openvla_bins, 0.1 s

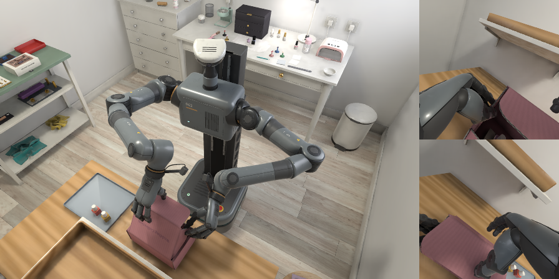R -189 237 924, 3 64 76, -52 66 -54, 76, tips 17 0 124, 28 93 125, 6 93 125, -17 93 121. L -74 320 940, -83 54 14, -35 -69 63, 5, tips 17 -34 125, 24 -56 126, 6 -53 124, -14 -57 120. Base. Camera 1047, 0 -68 -74

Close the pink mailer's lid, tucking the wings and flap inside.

128 129 129 128 128 128 203 128 128 128 128 128 128 128 128 128 128 128 128 128 128 128 128 128 128 0 128 131 129 128 125 129 128 128 128 128 128 128 128 128 128
